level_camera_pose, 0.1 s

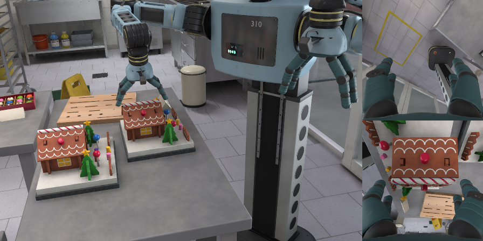R -149 415 1111, -4 97 22, -97 1 -24, 112, tips 19 -77 125, 19 77 124, -19 73 127, -19 -73 127. L 267 262 695, 0 100 0, -73 0 68, 112, tips 19 66 131, 19 -66 131, -19 -66 131, -19 66 131. Base. Camera 563, -2 41 91, 100 4 0
R463604528496597522403501476112t500500500i500500500m500500500r500500500 L567566424500600500427500568112t500500500i500500500m500500500r500500500 B500500500

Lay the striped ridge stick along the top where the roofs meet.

Rt500499500i500499501m500503499r500497499
